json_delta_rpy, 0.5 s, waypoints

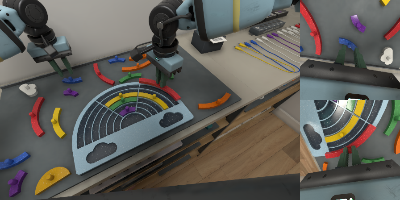R 533 -75 78, 1 1 -100, 85 53 1, 11. L 629 283 68, 1 0 -100, -33 94 -1, 24. Base. Head -5 53. Camera 195 -6 422, 60 -5 -79, -9 -100 0

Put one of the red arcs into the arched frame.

{"right": {"position": {"x": -0.6, "y": 0.3, "z": -28.8}, "rotation": {"roll": -0.5, "pitch": 0.1, "yaw": -0.5}, "grip": 0.22}, "left": {"position": {"x": 0.8, "y": -1.7, "z": -33.7}, "rotation": {"roll": 0.2, "pitch": -0.1, "yaw": -0.1}, "grip": 0.00}, "base": {"forward": 0.0, "left": -0.2, "turn_left": 0.0}}
